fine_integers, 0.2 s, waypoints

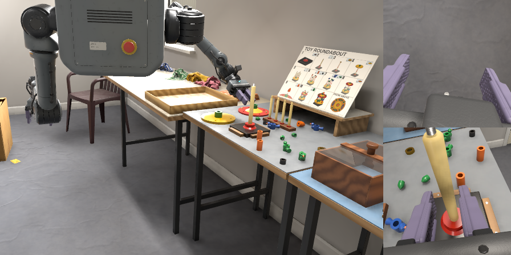R 270 -537 936, -81 -37 -45, -42 91 1, 31. L 479 454 754, 21 11 -97, 1 -99 -11, 94. Base. Camera -1173 -176 1300, 94 -7 -32, -6 -100 4
26972,-53746,93633,4465,-20012,2564,3145,47860,45370,75425,-30112,3,-3236,9400,0,0,0

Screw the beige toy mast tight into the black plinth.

28354,-53141,96156,5068,-21074,2193,3445,47899,45384,75434,-30116,4,-3243,9400,-2,-26,-4
